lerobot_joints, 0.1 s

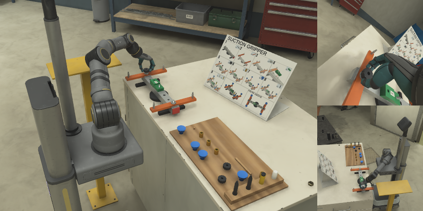R joints -84 57 -47 61 5 56 66, 427 450 983, 0 0 -100, 99 -16 0, 30, tips 12 18 104, 20 61 105, 6 60 105. Torso joints 577. Base. Camera -215 -1050 1885, 35 74 -57, 90 -43 1
{"j1.pos": -83.8, "j2.pos": 57.1, "j3.pos": -47.0, "j4.pos": 61.0, "j5.pos": 5.1, "j6.pos": 56.5, "j7.pos": 65.9, "grip.pos": 38, "thumb_x.pos": 11.9, "thumb_y.pos": 17.7, "thumb_z.pos": 103.8, "index_x.pos": 20.2, "index_y.pos": 61.1, "index_z.pos": 105.2, "middle_x.pos": 5.7, "middle_y.pos": 60.0, "middle_z.pos": 105.3, "t1.pos": 576.8, "forward.pos": 0.0, "left.pos": 0.0, "turn_left.pos": 0.0}

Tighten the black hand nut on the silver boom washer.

{"j1.pos": -78.4, "j2.pos": 43.5, "j3.pos": -34.9, "j4.pos": 78.2, "j5.pos": 5.0, "j6.pos": 32.6, "j7.pos": 32.5, "grip.pos": 43, "thumb_x.pos": 12.4, "thumb_y.pos": 16.3, "thumb_z.pos": 104.0, "index_x.pos": 20.3, "index_y.pos": 62.6, "index_z.pos": 105.2, "middle_x.pos": 5.7, "middle_y.pos": 62.1, "middle_z.pos": 105.2, "t1.pos": 576.6, "forward.pos": 0.0, "left.pos": 0.1, "turn_left.pos": 0.0}
